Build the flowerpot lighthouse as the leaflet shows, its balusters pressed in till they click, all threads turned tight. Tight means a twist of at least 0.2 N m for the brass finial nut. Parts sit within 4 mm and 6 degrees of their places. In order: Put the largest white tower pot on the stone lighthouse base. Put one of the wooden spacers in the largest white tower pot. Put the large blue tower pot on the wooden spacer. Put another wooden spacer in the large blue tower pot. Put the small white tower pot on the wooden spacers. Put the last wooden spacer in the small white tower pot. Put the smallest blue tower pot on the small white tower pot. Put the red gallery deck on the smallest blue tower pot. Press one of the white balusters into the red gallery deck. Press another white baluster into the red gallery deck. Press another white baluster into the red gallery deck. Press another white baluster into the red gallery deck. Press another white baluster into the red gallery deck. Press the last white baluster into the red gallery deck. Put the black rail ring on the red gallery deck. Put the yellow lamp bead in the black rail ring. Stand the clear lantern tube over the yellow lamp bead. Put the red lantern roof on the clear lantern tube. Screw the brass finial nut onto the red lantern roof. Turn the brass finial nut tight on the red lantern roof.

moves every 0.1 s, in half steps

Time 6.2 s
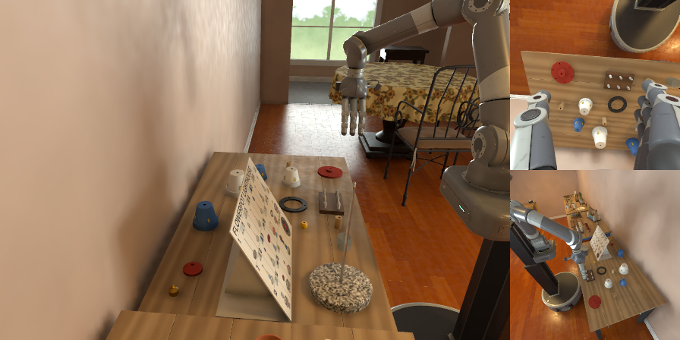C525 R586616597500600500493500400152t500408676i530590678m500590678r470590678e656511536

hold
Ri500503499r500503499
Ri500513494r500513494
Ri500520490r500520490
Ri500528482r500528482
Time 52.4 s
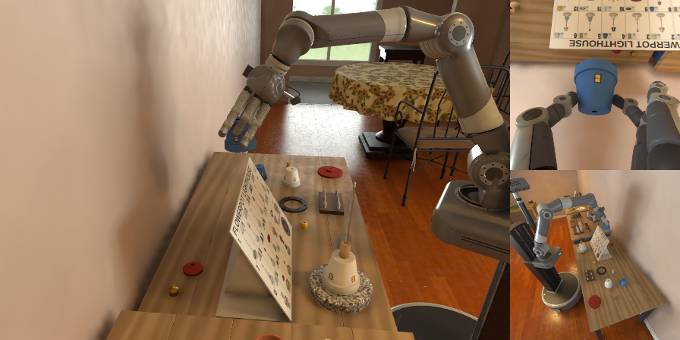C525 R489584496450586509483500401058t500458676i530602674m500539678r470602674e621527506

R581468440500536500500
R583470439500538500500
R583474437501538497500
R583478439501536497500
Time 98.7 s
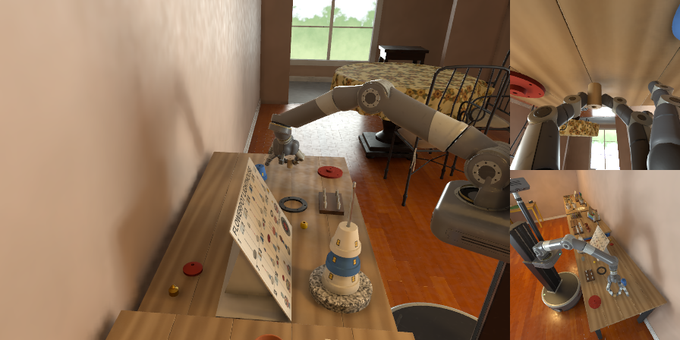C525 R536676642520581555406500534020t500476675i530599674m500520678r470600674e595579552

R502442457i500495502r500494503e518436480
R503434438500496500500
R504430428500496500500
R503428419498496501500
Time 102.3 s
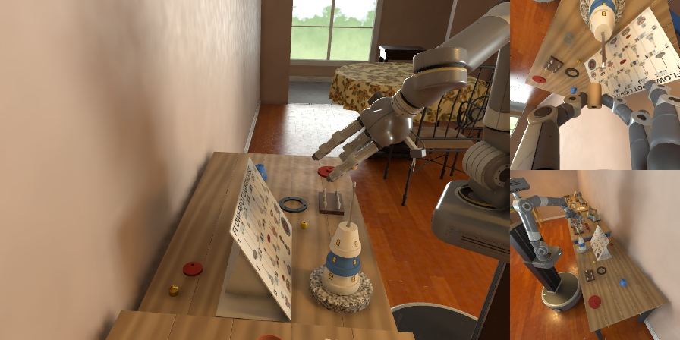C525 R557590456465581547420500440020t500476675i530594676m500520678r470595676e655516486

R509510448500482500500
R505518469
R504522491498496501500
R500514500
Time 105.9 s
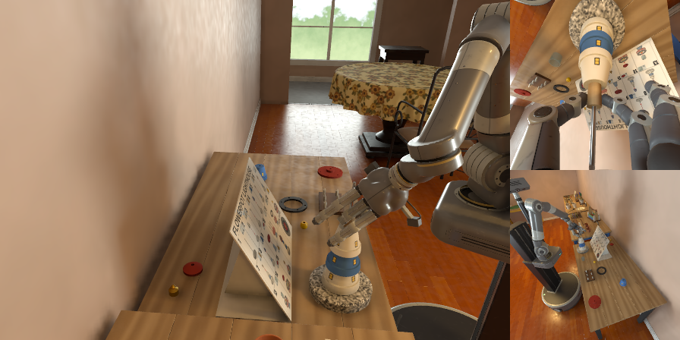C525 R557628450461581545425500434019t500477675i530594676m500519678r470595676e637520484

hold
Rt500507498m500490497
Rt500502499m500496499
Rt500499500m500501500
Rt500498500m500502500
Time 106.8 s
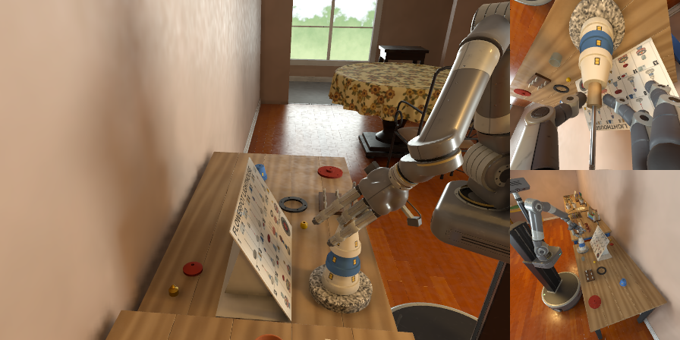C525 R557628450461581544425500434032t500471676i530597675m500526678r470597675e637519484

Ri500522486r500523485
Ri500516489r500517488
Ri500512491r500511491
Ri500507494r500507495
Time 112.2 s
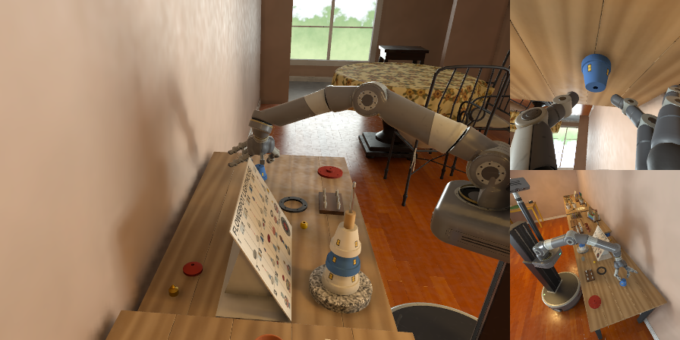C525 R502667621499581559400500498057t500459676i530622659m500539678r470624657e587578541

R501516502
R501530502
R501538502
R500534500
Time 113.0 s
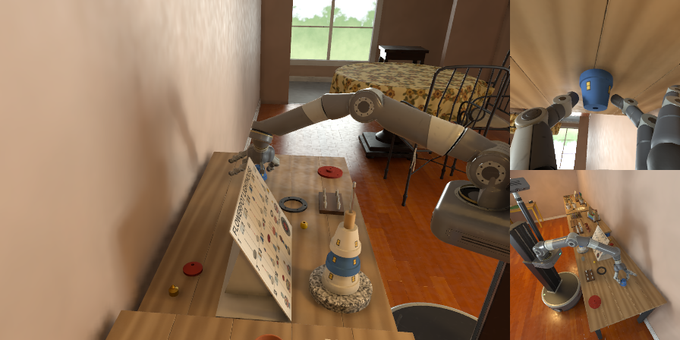C525 R502677621499581559400500498057t500459676i530622659m500539678r470624657e585583541

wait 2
Rt500504500i500502498m500496500
Rm500495500
Rt500505500m500495500
Rt500505500i500503497m500495500
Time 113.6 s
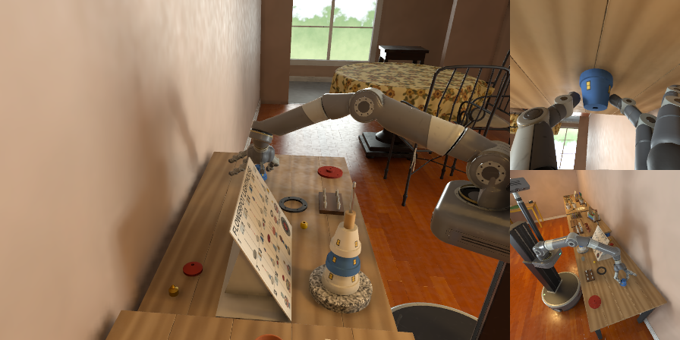C525 R502677621499581559400500498050t500462676i530621660m500535678r470624657e585583541

Rt500505500m500495500
Rt500505500m500495500
Rt500501500m500497499
Rt500505499i500501499m500490497r500498502
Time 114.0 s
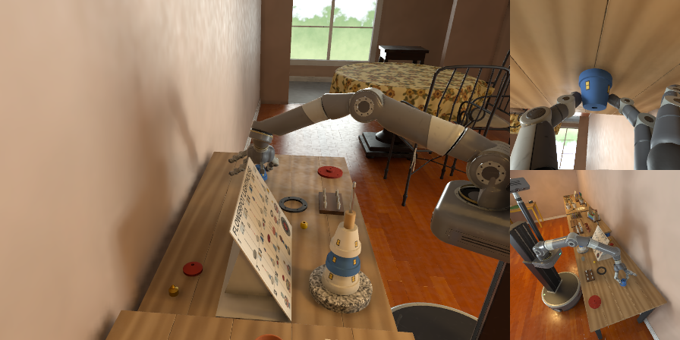C525 R502677621499581559400500498045t500465676i530621660m500533678r470624657e585583541

Rt500509497i500497502m500483495r500493506
Rt500511497i500494505m500482495
Rt500512497i500493505m500482495r500492507
Rt500512497i500495504r500492506
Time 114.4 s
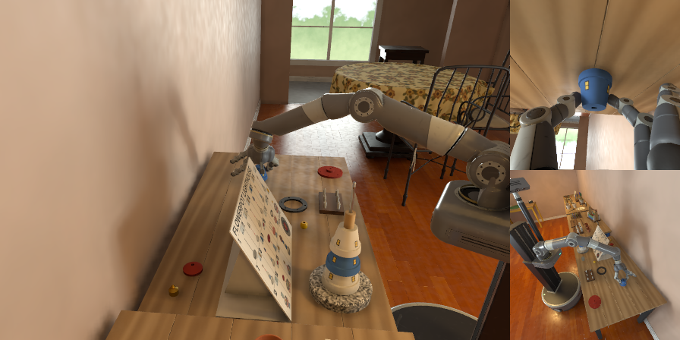C525 R502677621499581559400500498042t500465676i530613667m500531678r470617664e585583541

Ri500496503r500492506
Ri500494504r500493505
Ri500497502
R500496500
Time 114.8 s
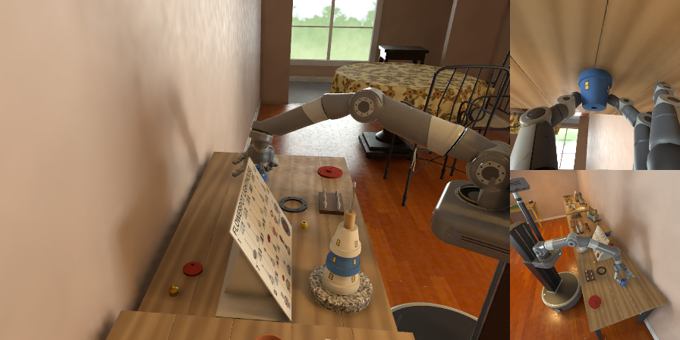C525 R502677621499581559400500498042t500465676i530607671m500531678r470607671e585583541

R500482500i500499501
R502466496
R505452481e516458495
R508444463i500501500
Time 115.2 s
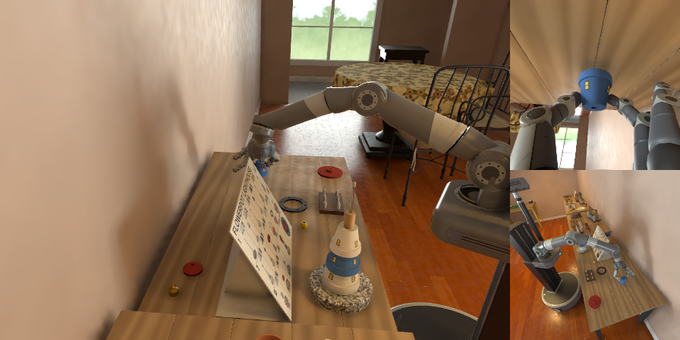C525 R503669619498581559400500498042t500465676i530607671m500531678r470606671e587578541

R512434446
R516428433
R517426427
R518426424
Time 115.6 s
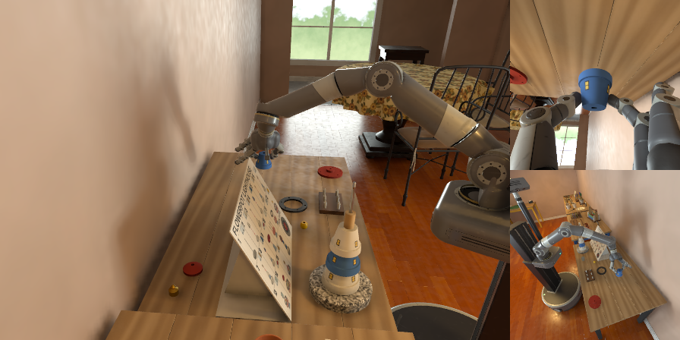C525 R506653604498581559400500497042t500465676i530607671m500531678r470606671e592561533

R518428424
R518428424
R518428424
R520430423
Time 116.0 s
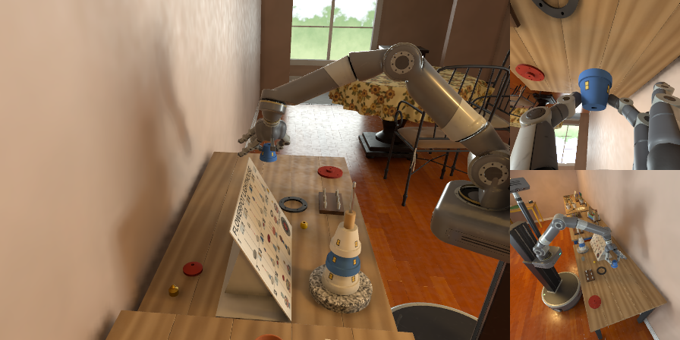C525 R510640589498581559400499497042t500465676i530607671m500531678r470606671e599547523

R519430419
R518432417499500498500
R518434417
R518436417
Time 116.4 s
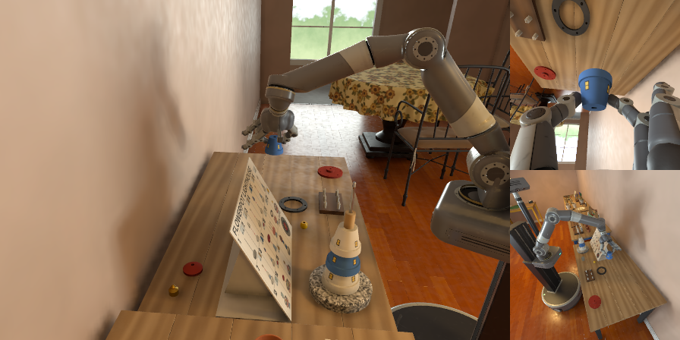C525 R515623569498581559400500497042t500466676i530607671m500531678r470606671e607536514

R520436416e534468468
R521440413
R522444412
R523446410
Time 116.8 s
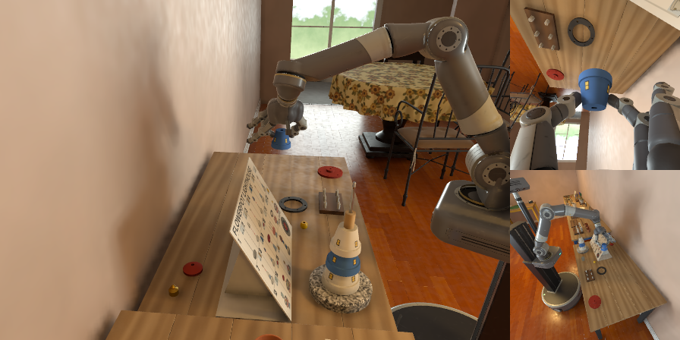C525 R520610550498581559400500497042t500466676i530607671m500531678r470606671e616529506

R524448407
R525452409499500498500
R526456406
R527460405
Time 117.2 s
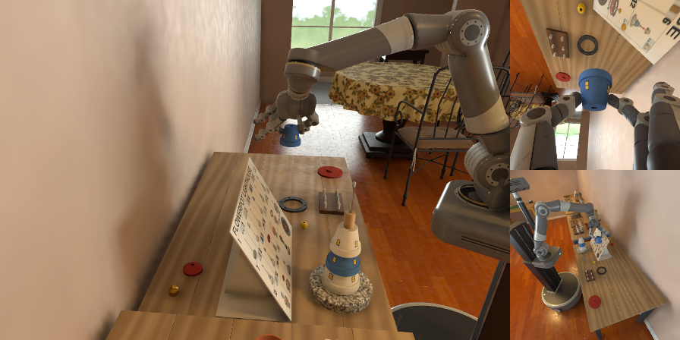C525 R526599530498581559400500496042t500466676i530607671m500531678r470606671e623524499

R529462404
R530464406
R532466404
R532470402500500500500
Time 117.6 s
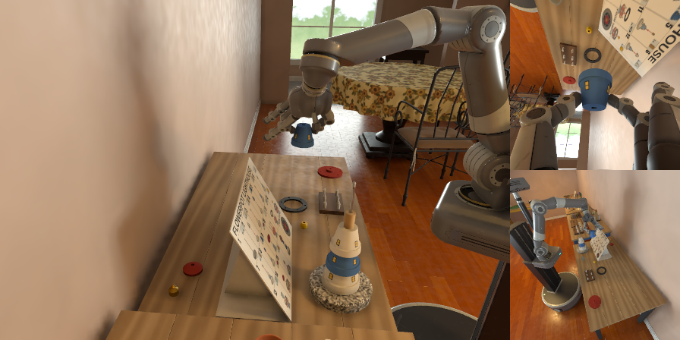C525 R533592509498581559400500496042t500466676i530607671m500531678r470606671e629522493

R534474401
R535478402
R536480404499498498500
R538484403
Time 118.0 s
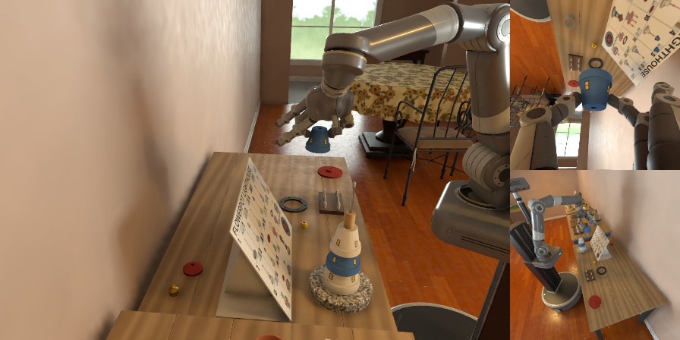C525 R540587490497581559400500495042t500466676i530607671m500531678r470606671e632520488

R540488402499498498500
R540492402499496498500
R540496402500496500500
R542498403500496500500
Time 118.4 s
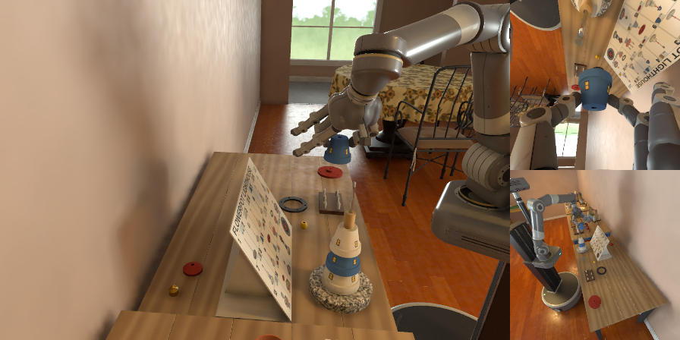C525 R550585465495581558400499492042t500466676i530607671m500531678r470606671e633520483

R541504404
R537512413499498498500
R523540445
R510564478500498500500
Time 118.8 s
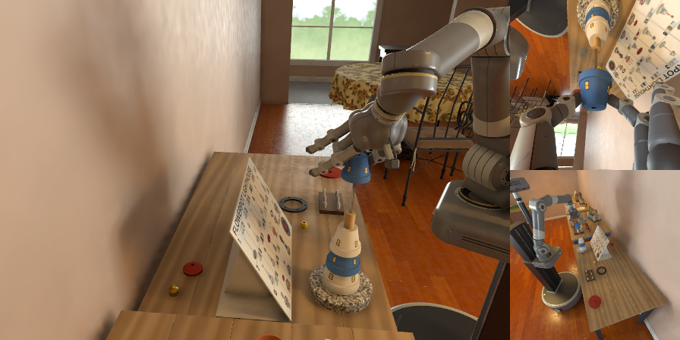C525 R557591450494581559400500490042t500466676i530607671m500531678r470606671e631522478

R502566499
R501554502
R500540500
R500528500
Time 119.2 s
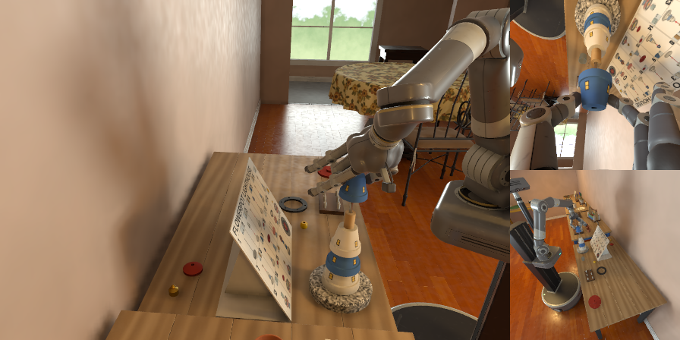C525 R557602450494581559400500490042t500466676i530607671m500531678r470606671e629523477

R500514500
hold
hold
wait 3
R499502503
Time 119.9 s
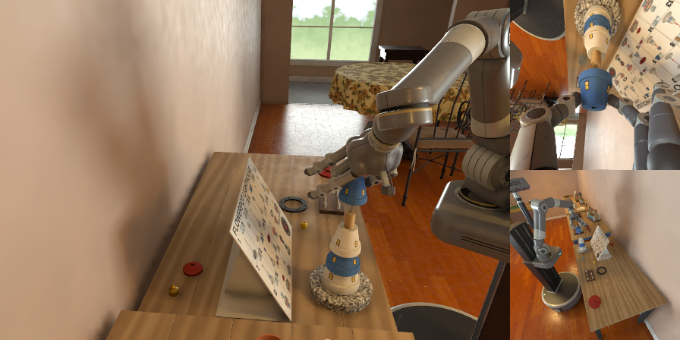C525 R556603450494581558400500490042t500466676i530607671m500531678r470606671e628523477

R499506503501500497500
R498510501
R498510501
R500508500
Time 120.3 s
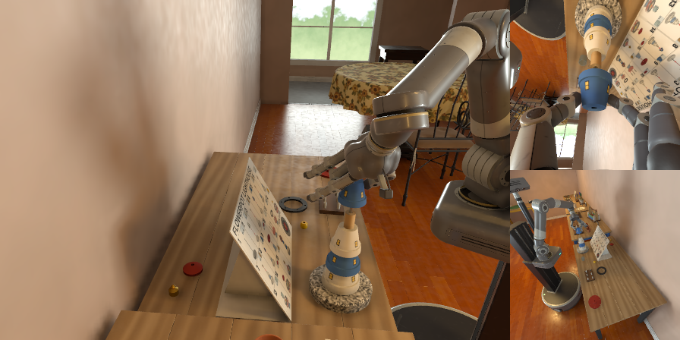C525 R556605450495581559400501490042t500466676i530607671m500531678r470606671e627524477

R500508500
R500510500
hold
hold
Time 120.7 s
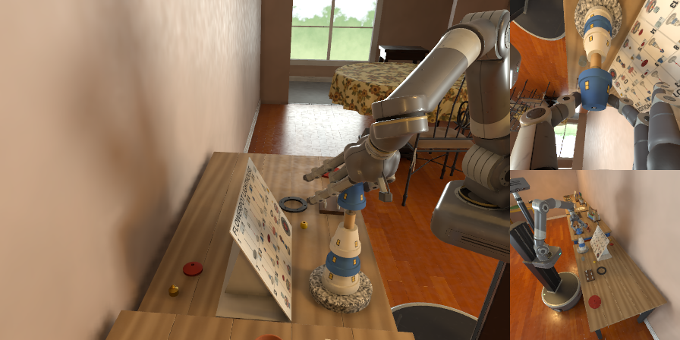C525 R556607450495581559401501490042t500466676i530607671m500531678r470606671e626524477

hold
R500512500e491504505
R500526500
R500538500
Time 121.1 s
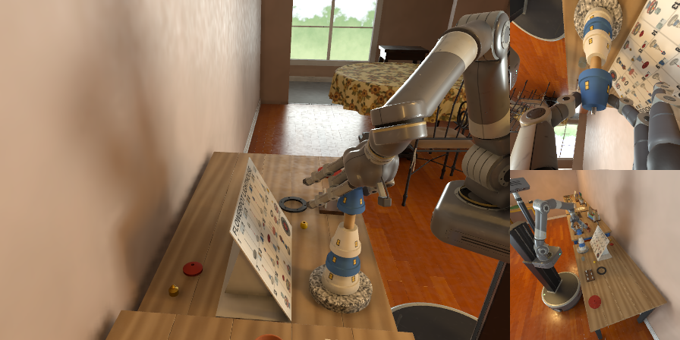C525 R556610450495581559400501490042t500466676i530607671m500531678r470606671e625525478

R502546499
R503552501
R500550500
R500544500
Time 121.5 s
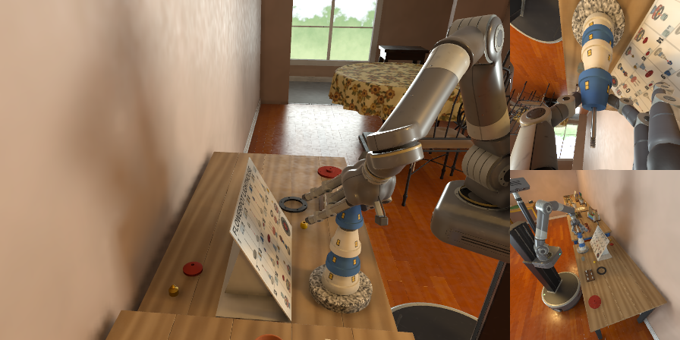C525 R556622450495581559400501490042t500466676i530607671m500531678r470606671e621527477

R500536500
R500526500
R500516500
R500506500
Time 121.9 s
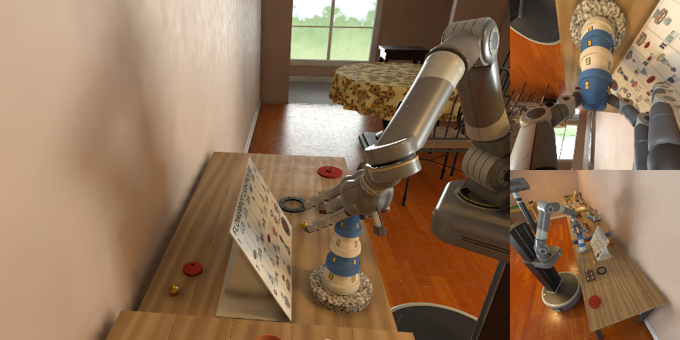C525 R556627450495581559401501490042t500466676i530607671m500531678r470606671e618528476

hold
hold
Rt500506498m500492498r500501499
Rt500501500i500501500m500499500r500501500
Rt500498500m500501500r500501500
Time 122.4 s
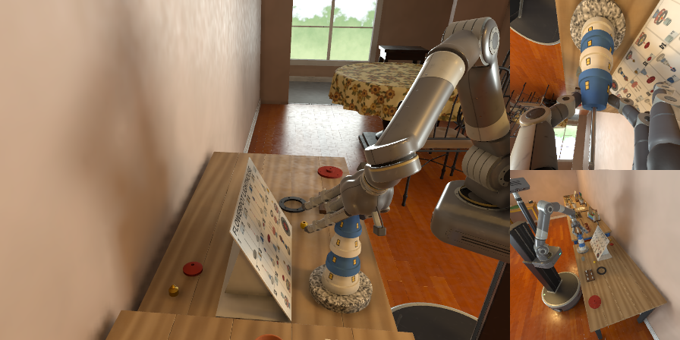C525 R556627450495581559401501490044t500465676i530607671m500532678r470605672e618528476

Rt500497500m500502500
Rt500496500i500501500m500503500
Rt500492500i500505497m500509500r500505497
Rt500485500i500511492m500516500r500508495
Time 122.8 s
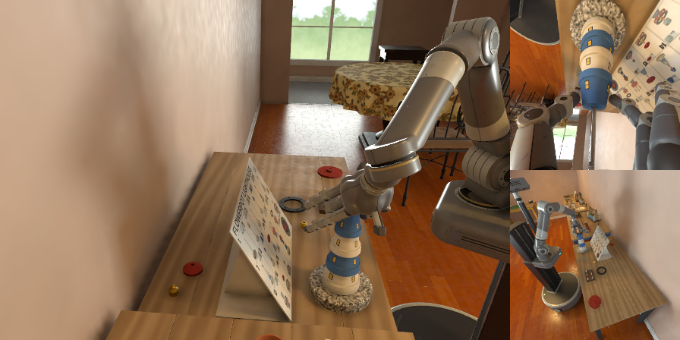C525 R556627450495581559400501490055t500460676i530610669m500538678r470608670e619528476

Rt500478500i500511492m500523500r500514490
Ri500510492r500511491
Ri500509493r500509492
Ri500505496r500509492
